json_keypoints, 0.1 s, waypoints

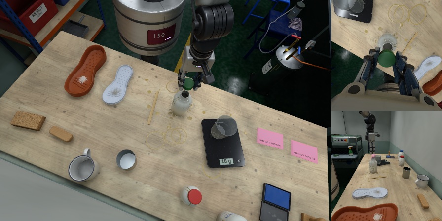R 488 -44 1119, 0 0 -100, -37 -93 0, 43. Camera 746 -308 1650, -32 24 -92, 41 91 9
{"arm": {"points": [487.4, -44.3, 1239.5, 499.6, -15.2, 1119.5, 476.2, -73.3, 1119.4]}}

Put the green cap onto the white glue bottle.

{"arm": {"points": [498.8, -48.2, 1207.1, 509.2, -23.4, 1087.1, 489.0, -72.7, 1087.0]}}
